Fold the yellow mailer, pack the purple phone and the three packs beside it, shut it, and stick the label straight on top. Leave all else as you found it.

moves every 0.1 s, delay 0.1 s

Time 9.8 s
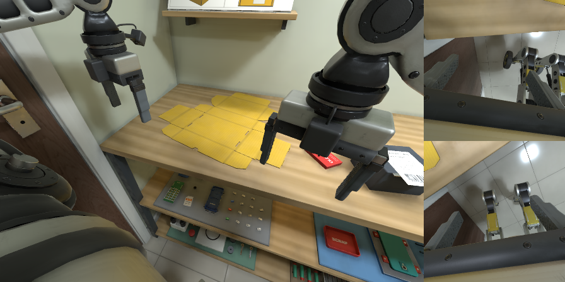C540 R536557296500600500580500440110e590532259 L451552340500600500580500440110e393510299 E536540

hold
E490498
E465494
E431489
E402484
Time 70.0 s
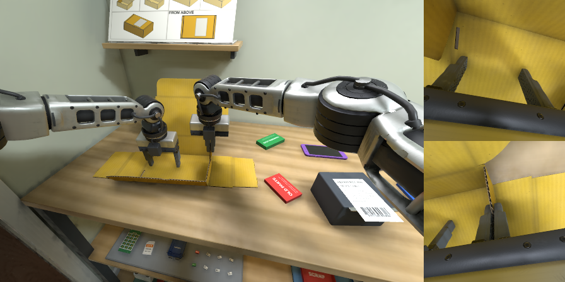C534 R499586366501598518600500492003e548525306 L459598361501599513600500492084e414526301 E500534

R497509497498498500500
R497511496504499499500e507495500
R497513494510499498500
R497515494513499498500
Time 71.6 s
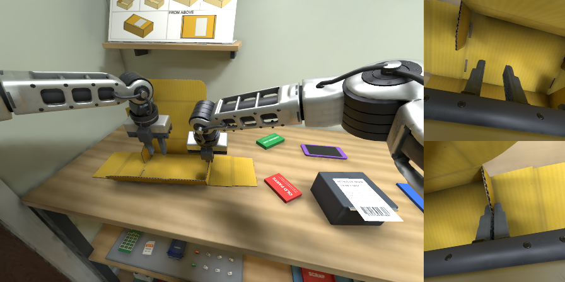C534 R498592361503592539600500492003e555520305 L457580357502598520600500492020e408518296 E500534

R499526498478500501500 L469491468506500495493e453495460
R499525499479499501500 L464501466505500494500
R499524499480500501500 L463503466504500494495
R500523498486500501500 L463503465504499495500
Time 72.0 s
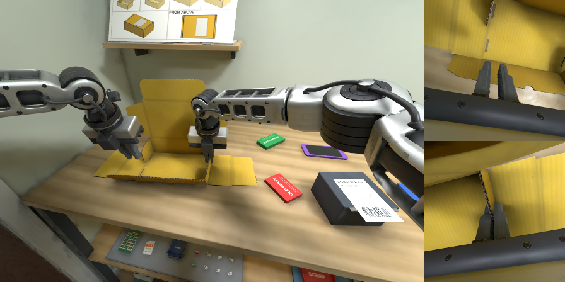C534 R498593360501599514600500491003e551526306 L444575342509595529599493491005e389516280 E500534

L465506467504499495495
L471520479504500496500
L479533494503500497500
L489537506
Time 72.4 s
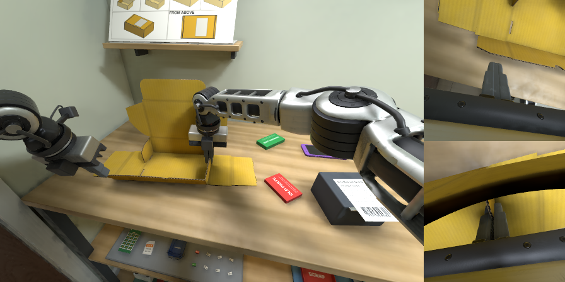C534 R498593360501600509600500490002e548528306 L430580330515592537599487491000e374525258 E500534

L497532512
L500524513
L501516509
L500509505
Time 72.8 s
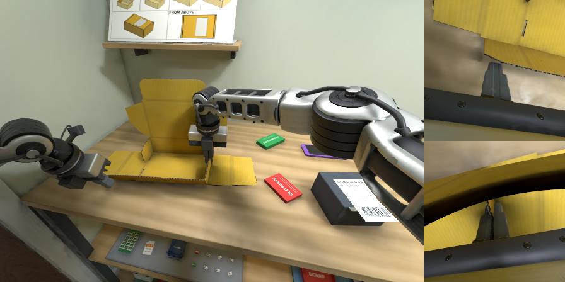C534 R497593360501600508600500490002e548528306 L429591333516592537599487491000e374528259 E500534

hold
hold
L500502503
L500503505501500499500
R501522499 L498506515509498497500
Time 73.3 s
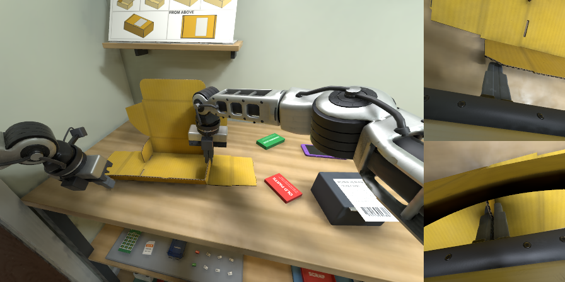C534 R497593360501600508600500490002e548528306 L429593334516592537599487491000e374528260 E500534

L497508524517496495500
L498504524513497496500e499502498
L500496521505499498500e503495507
L504491522
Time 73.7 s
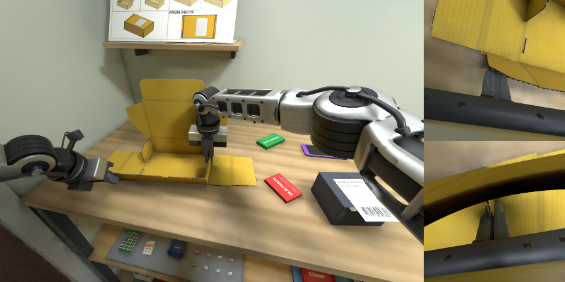C534 R498593360501600508600500490002e548528306 L428594341519583552598483492000e374530259 E500534

L508491522
R501522499496499499500 L514491522500500498500
L520491519500500496500
L523493511499500494500
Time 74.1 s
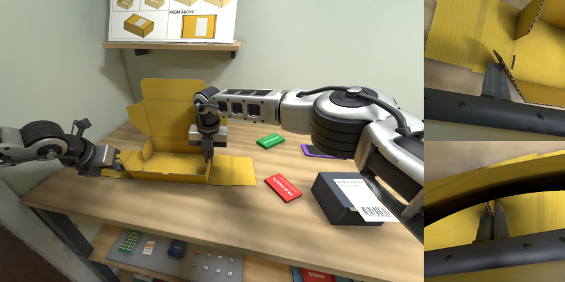C534 R497593360500600508600501490002e548528306 L432590349520582553598482492000e377527266 E500534

L523494504499500492500
L523498500499500491500
L524502498499500491500
L524506495499500492500
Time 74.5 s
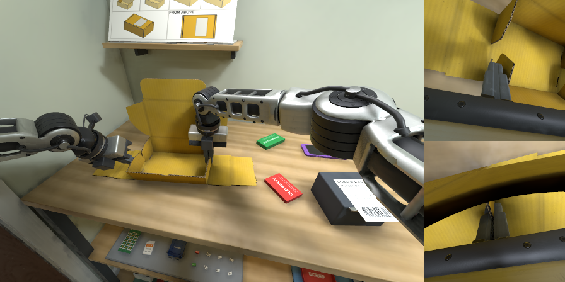C534 R497593360500600508600500490002e548528306 L441586351529580552595471492000e379527270 E500534

L522508492499500493500
L517511489499500493500
L512512488499500493500
L508511490499500494500
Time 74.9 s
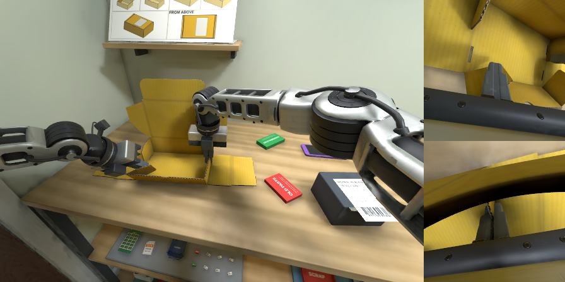C534 R497593360501600508600500490002e548528306 L450589347537577552592461493000e380529271 E500534

L505508493499500496500e498501496
hold
L499501503
L489490511500501506500
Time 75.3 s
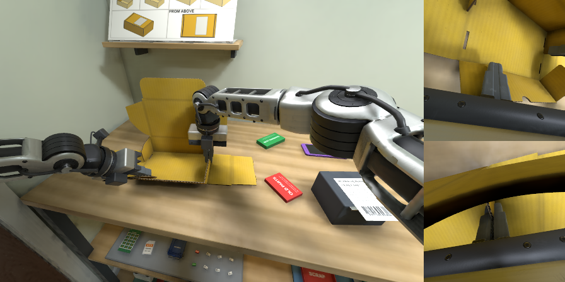C534 R497593360501600508600500490002e548528306 L453590343542575551589455493000e379529269 E500534

L478477517500500512500
L473473511500500512500
L474476504500500511500
L484482518501500510500
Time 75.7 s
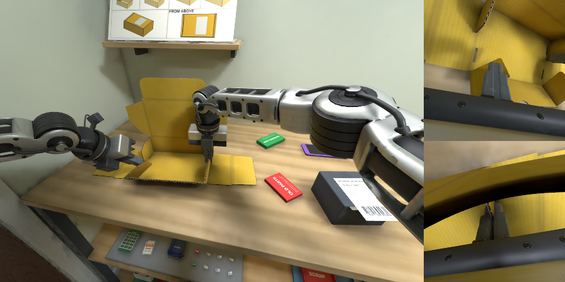C534 R497593360501600508600500490002e547528306 L445582347532579552594467492000e378526268 E500534

L497488534501500509500
L502496528500500506500
L501500512
hold
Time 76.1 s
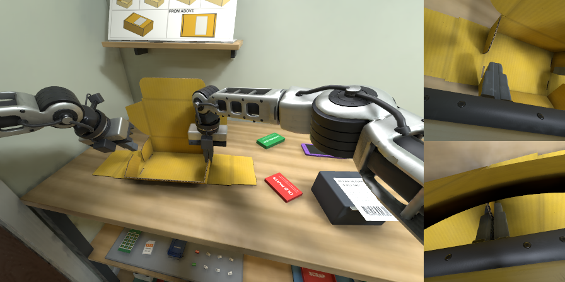C534 R497593360501600508600500490002e547528306 L442576355523582553597478492000e382522273 E500534

hold
hold
hold
L500503503499500500500
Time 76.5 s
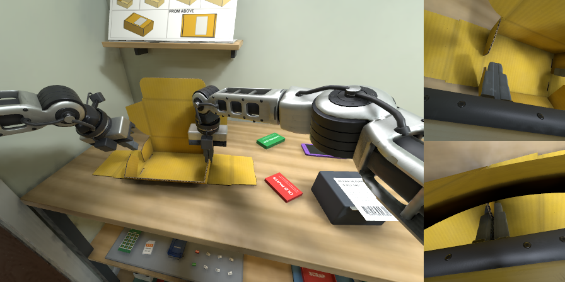C534 R497593360501600508600500490002e548528306 L442575356522582553597479492000e383522273 E500534

L499505505
hold
hold
hold
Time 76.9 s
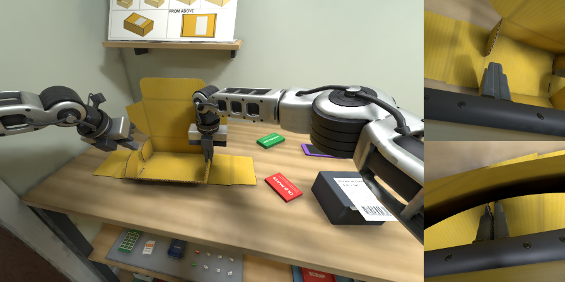C534 R497593360501600508600500490002e548528306 L442576356522582553597479492000e383522274 E500534

L500505510500500510530e510490512
L499510516502500518536
L501521516505500515500
L500532512507500508500
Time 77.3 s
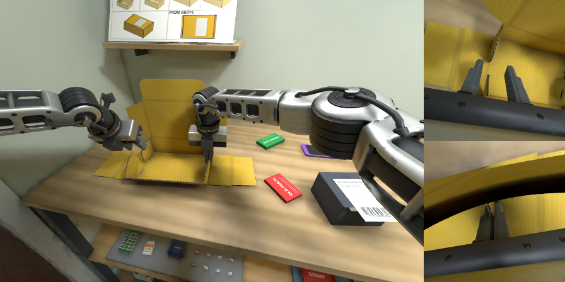C534 R497594360501600508600500490002e547528306 L441579360509583555600495491036e387520279 E500534

L501532508507500503500
L501528505505500500500
L500522503
L500517503501500500494
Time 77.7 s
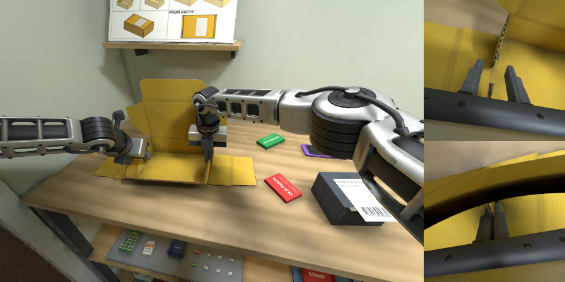C534 R497593360501600508600500490002e548528306 L442591362506578562600500491036e389525282 E500534

L500513509
L501516515
L500519519
L500522518
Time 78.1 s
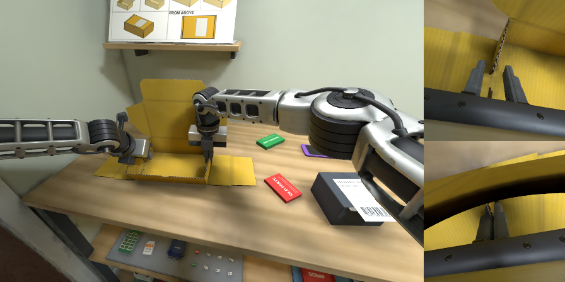C534 R497594360501600508600500490002e547529306 L442593367506578562600500491030e391526285 E500534

L500524516
L499525513
L499523507
L498520501501500500470
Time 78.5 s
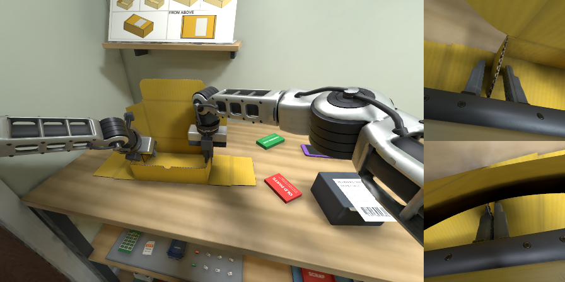C534 R497594360501600508600500491002e547529306 L443596374506579561600500491030e395528289 E500534

hold
hold
hold
hold
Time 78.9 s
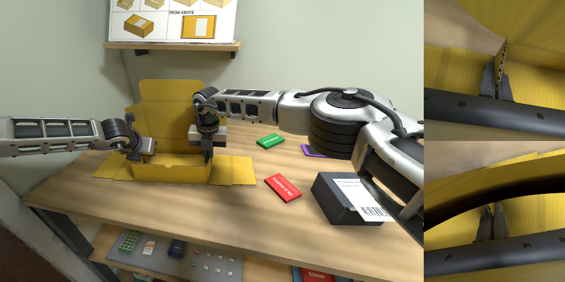C534 R497594360500600508600500491002e547529306 L443597374505579562600500491002e396528290 E500534

hold
R502519499497500500526
R502515499
R501503498500500500500
R499478498505500499500
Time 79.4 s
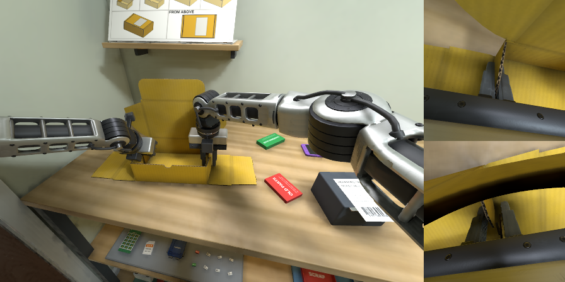C534 R498597359501600506600500491028e547530306 L443596373505579562600500492002e396528289 E500534

R498464496508500499500
R501458496509500499492
R515462496507500499500
R530473496502500500484
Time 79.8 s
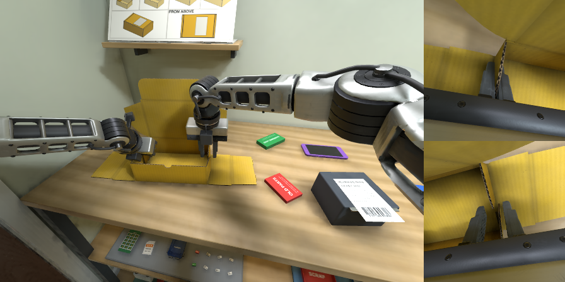C534 R498583357502599517600500491026e553520305 L443597373505579562600500492002e396528289 E500534

R543486498497500500500e538487493
R550497499493500500490e538496493
R552506500491500501500e536504494 Le499504500
R551512499490500501500
